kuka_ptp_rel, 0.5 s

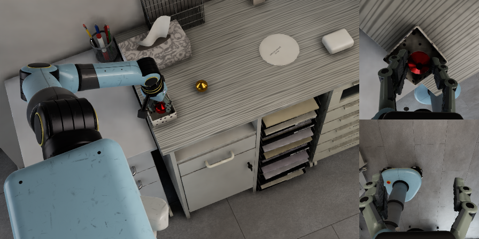R joints 29 0 86 0 -115 0, 515 -241 220, 0 0 -100, 0 -100 0, 104. L joints -25 54 87 51 -58 46, 253 573 48, 7 7 -99, 72 -69 0, 40. Torso joints 559. Camera 135 -303 1445, 10 50 -86, 93 -36 -10

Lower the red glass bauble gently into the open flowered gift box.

R: PTP_REL {A1 0.03, A2 -0.05, A3 -0.05, A4 -0.06, A5 0.02, A6 -0.01}
L: PTP_REL {A1 2.36, A2 -3.19, A3 -3.21, A4 -1.86, A5 -0.07, A6 -2.78}
L: GRIP(38.0)
